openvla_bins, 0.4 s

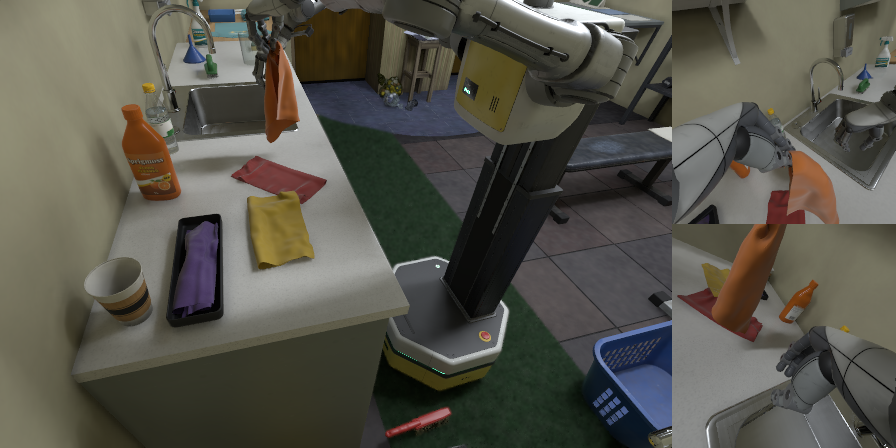R -212 -467 1161, -7 79 60, -57 46 -68, 28, tips 15 28 134, 25 72 136, 6 73 135, -11 73 131. L -170 -460 881, -8 45 89, 98 21 -2, 0, tips 17 -44 136, 25 -57 137, 6 -54 135, -11 -51 131. Base. Camera 1505, 3 -75 -66

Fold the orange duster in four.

127 129 126 128 128 128 70 128 128 128 128 128 128 128 128 128 128 128 128 127 130 126 128 128 127 0 128 128 128 128 128 128 128 128 128 128 128 128 110 111 128
